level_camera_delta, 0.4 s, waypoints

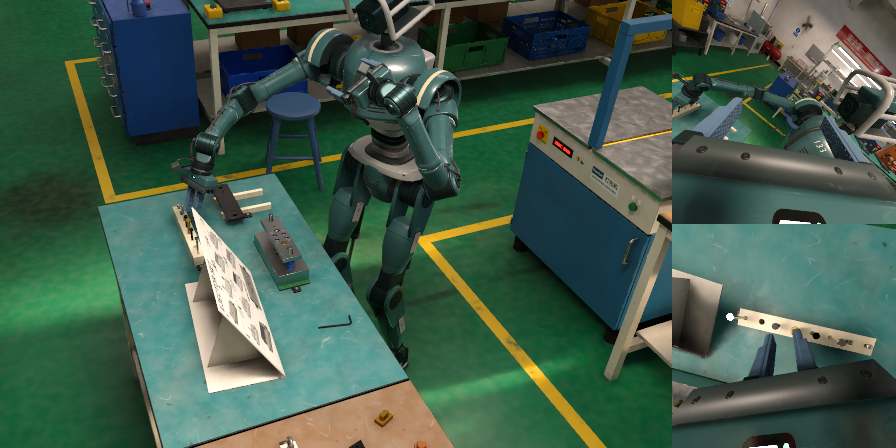R -388 1237 1760, -24 93 -28, -74 1 67, 25. L 59 759 1685, -56 11 82, 72 -41 55, 110. Base. Camera 1367, 2 59 81, 100 -4 0

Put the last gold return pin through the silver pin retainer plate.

R482500507500504500500 L500500500 B500500500
